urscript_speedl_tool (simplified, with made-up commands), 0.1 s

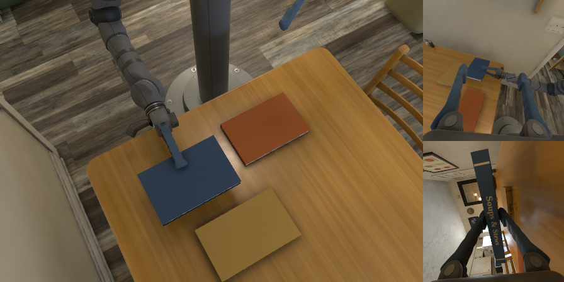R -110 964 360, 42 6 -90, -2 100 6, 24. L 96 623 605, -71 40 -58, -63 0 78, 124. Camera 1806, -2 91 41, 100 3 0

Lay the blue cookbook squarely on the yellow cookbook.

right: speedl(in_tool([-0.112, -0.008, 0.183, 0.00, 0.00, 0.00]), a=5)
right: rq_move(253)
left: speedl(in_tool([0.000, 0.000, 0.000, 0.00, 0.00, 0.00]), a=5)
left: rq_move(0)
